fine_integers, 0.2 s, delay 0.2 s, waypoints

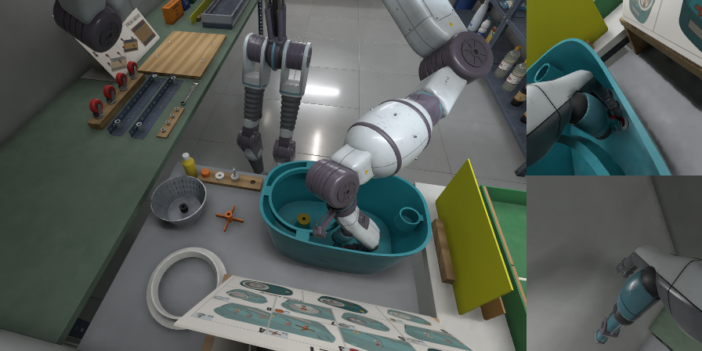R 726 -32 779, 68 60 -43, 70 -71 11, 119, tips 21 -14 152, 30 130 154, 6 130 155. L 614 451 54, 0 -18 -98, 11 -98 18, 4, tips 22 -46 153, 34 -70 155, 9 -71 154. Camera 973 385 749, -57 -26 -78, -38 92 -2
72646,-3187,77895,-22074,-9936,-14574,11900,2130,-1357,15191,2994,12958,15361,575,13026,15452,61371,45118,5449,29590,1614,-80,399,2183,-4609,15306,3359,-6996,15458,931,-7101,15428

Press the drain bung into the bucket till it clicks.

72655,-3198,77914,-22040,-9992,-14563,11900,2125,-1353,15192,2996,12954,15362,572,13023,15453,61418,45153,5075,29608,1548,-77,0,2177,-4960,15210,3316,-6919,15403,922,-6999,15376
